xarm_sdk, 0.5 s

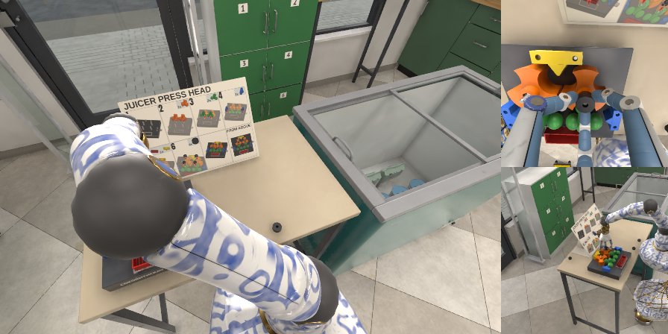R 444 248 115, 0 0 -100, -47 -88 0, 24, tips 0 -20 144, 19 10 145, -17 11 145. Base. Head -21 51. Camera 12 124 692, 59 -22 -78, -35 -94 0
arm.set_servo_cartesian([443.9, 247.8, 114.8, 180.0, -0.1, -27.8])
arm.set_gripper_position(144)
arm.move_thumb(0.0, -19.6, 144.3)
arm.move_index(18.5, 9.8, 145.2)
arm.move_middle(-16.7, 10.6, 145.0)
base.move(0.0, 0.0, 0.0)
head.move(-20.6, 51.0)

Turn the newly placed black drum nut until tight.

arm.set_servo_cartesian([442.7, 248.7, 116.6, 180.1, -0.1, -30.1])
arm.set_gripper_position(181)
arm.move_thumb(0.0, -22.3, 144.3)
arm.move_index(19.7, 11.3, 144.7)
arm.move_middle(-20.6, 12.2, 144.9)
base.move(0.0, 0.2, 0.0)
